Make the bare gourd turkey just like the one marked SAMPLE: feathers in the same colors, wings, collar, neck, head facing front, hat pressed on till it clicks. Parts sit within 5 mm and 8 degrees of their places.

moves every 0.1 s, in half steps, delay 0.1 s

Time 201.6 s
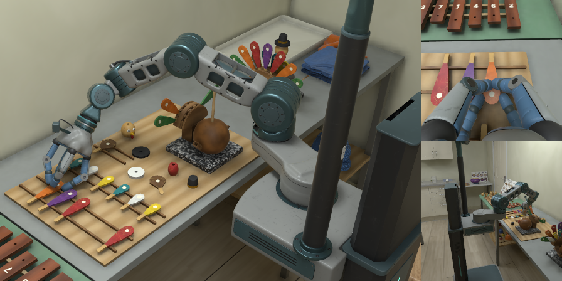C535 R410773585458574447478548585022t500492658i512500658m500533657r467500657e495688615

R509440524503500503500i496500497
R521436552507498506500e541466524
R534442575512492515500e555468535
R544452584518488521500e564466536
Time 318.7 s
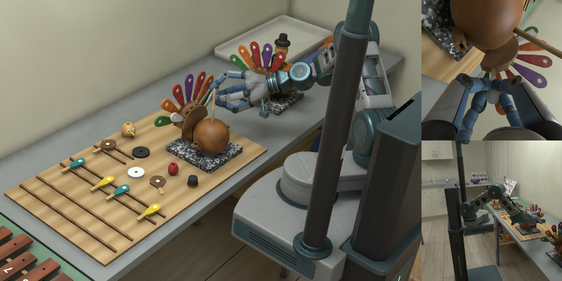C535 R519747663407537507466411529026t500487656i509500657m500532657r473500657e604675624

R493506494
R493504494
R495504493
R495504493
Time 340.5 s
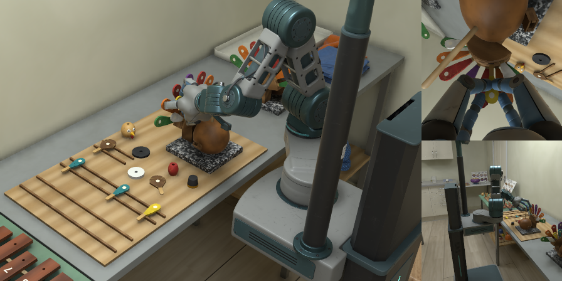C535 R495737633465552578407492463021t500490656i512500656m500530657r471500657e554650587

R503506503
R504508505
R503508503
R503508503
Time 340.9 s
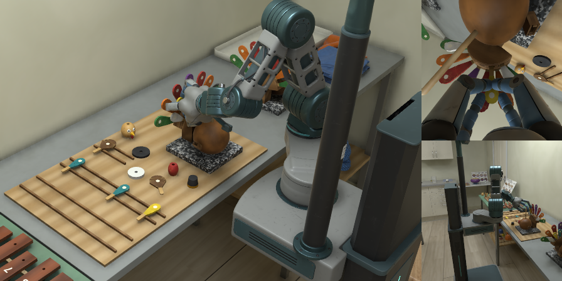C535 R496738634465552578407492463021t500490656i512500656m500530657r471500657e554650586

R504508505
R504508505
R504508505
R503508503
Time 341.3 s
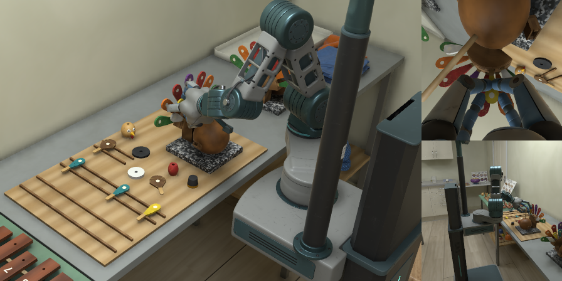C535 R496740635465552578407492463021t500490656i512500656m500530657r471500657e553651586

R504508505
R503508503
Rt500501499
hold
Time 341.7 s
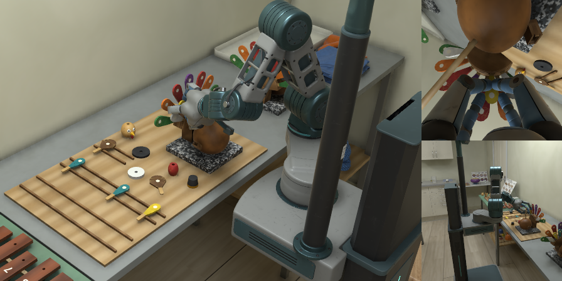C535 R497742635465552578407492463021t500490656i512500656m500530657r470500657e552651585

hold
R501500502
Rt500501500
hold
hold
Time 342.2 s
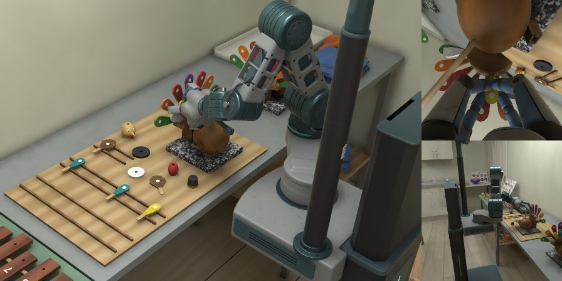C535 R497742635465552578407492463021t500489656i512500656m500530657r470500658e552651586

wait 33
Rt500498500i500500499m500497499r503500499
R500500500500502500500t500488501i511500501m500500499r500500499
Rt500476501i523500501m500503500r497500500
Rt500476501i524500501m500504500r496500500
R497494497t500484500m500504500r496500500
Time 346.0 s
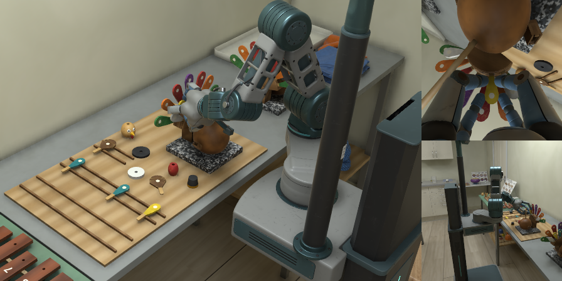C535 R497742635465552578407492464039t500473657i525500657m500531657r469500657e552652585

R495486493t500494500i507500500
R488472485t500499500m500501500r499500500
R481458477496500501500t500501500i499500500
R474450463483510511500
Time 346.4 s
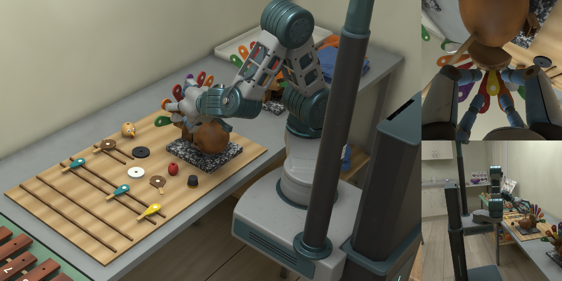C535 R495736632465553577407491464052t500463657i536500657m500534657r466500657e555649587

R471448449469522520500t500502500
R472462440461528523500i499500500
R475478437461530523500e499490515
R477492436461532521500
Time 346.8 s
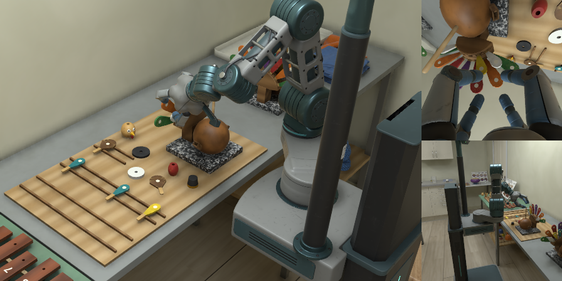C535 R489728620469567568405470487050t500465657i535500657m500534657r466500657e558646591

R478502434463534520500t500501500i499500500
R482510434464536517500
R484516433463536516500
R483520436462538514500
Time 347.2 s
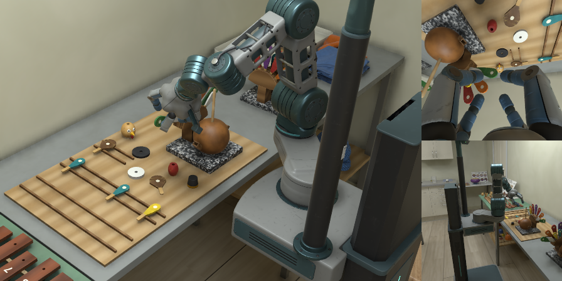C535 R485730605476580555411459521049t500466657i534500657m500534657r466500657e555647590

R485524435464540513500
R485528435465540510500
R486532437467542510500
R486536439467542508500
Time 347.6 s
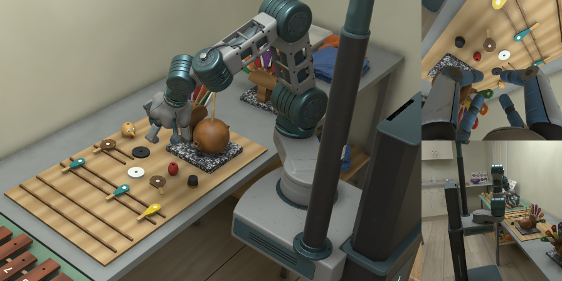C535 R483736591483590540426462556049t500466657i534500657m500534657r466500657e551648588

R488540438466542506500
R490542442467544503500
R490546444468546501500
R490554448470546498500
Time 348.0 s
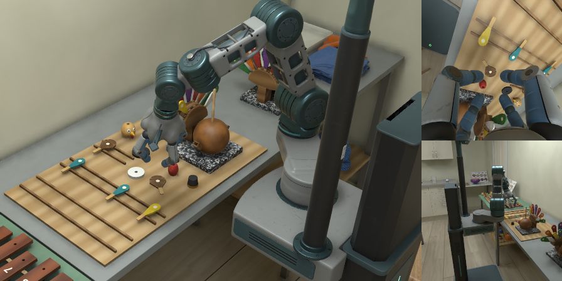C535 R481744579490596525447473581049t500466657i534500657m500534657r466500657e547651587

R489562453470546498500
R493572462471546496500e470536505
R494578472473544495500
R498570484480532497500
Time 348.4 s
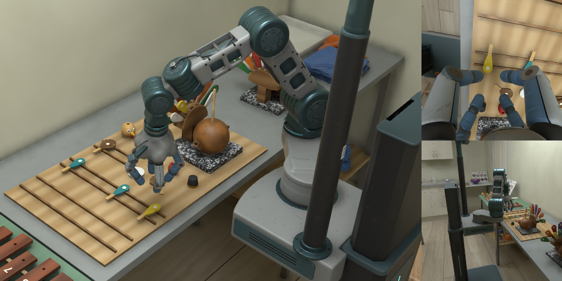C535 R479760569499600506481494598049t500466657i534500657m500534657r466500657e538659587

R500554494487516498500
R502532499
hold
hold
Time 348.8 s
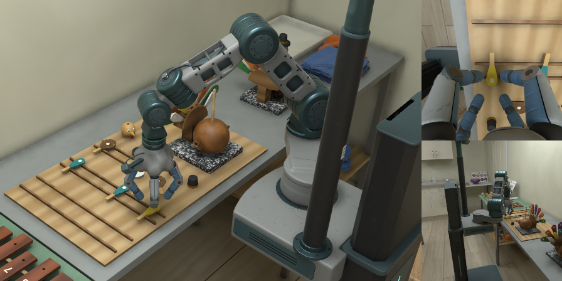C535 R479767568501600500488500599049t500466657i534500657m500534657r466500657e535661587

R500500500500500500500
hold
R498508501t500505500i495500500m500495500r505500500
R499524503500502500500
R501532502t500505500i495500500r505500500
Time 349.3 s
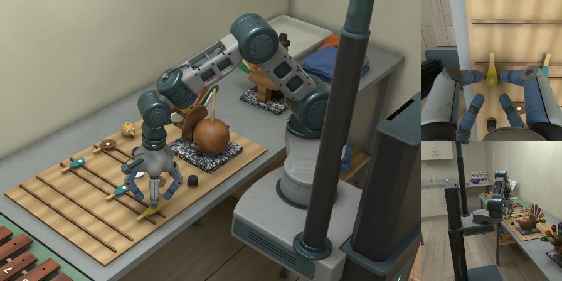C535 R479768568501600500488500599045t500468657i532500657m500532657r468500657e534662587

R501532502t500505500i495500500m500495500r505500500
R501526502499500503500t500505500i495500500m500495500r505500500
R501518502t500505500i495500500r505500500
R502510499t500505500i495500500m500495500r505500500
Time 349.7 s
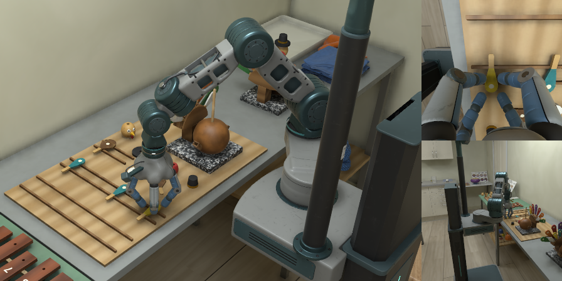C535 R479775568500600500489500599033t500475657i527500657m500527657r473500657e532664587

R500506500t500505500i495500500m500495500r505500500
R500502500t500505500i495500500m500495500r505500500
Rt500501500i495500500m500500501r502500500
Rt500503498i496500498m500496498r504500498
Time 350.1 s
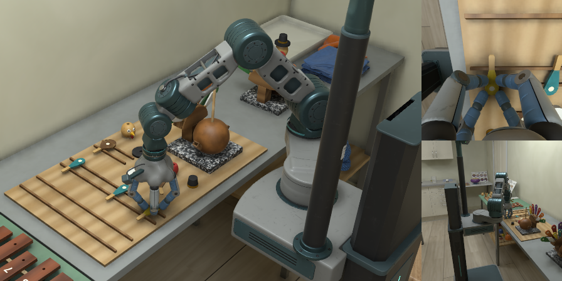C535 R479775568500600500489500599024t500480658i522500658m500522658r478500658e532665586

Rt500504497i494500496m500492496r507500496
hold
Rt500505498i493500497m500492497r508500497
Ri492500497m500493497
